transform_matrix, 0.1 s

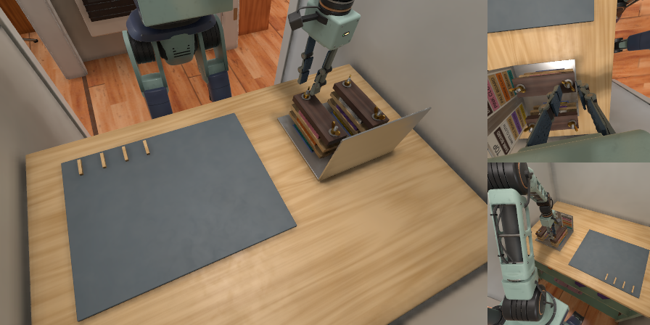R 453 226 154, 1 0 -100, -99 -16 -1, 36. Base. Camera 863 -169 605, -47 26 -84, 41 91 5
matrix: 0.164 -0.986 0.005 0.453 -0.987 -0.164 0.000 0.226 0.001 -0.005 -1.000 0.154; gripper: 0.036
base: 0.000 0.000 0.000

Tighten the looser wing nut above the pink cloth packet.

matrix: 0.249 -0.968 -0.004 0.437 -0.968 -0.249 0.001 0.219 -0.002 0.003 -1.000 0.190; gripper: 0.059
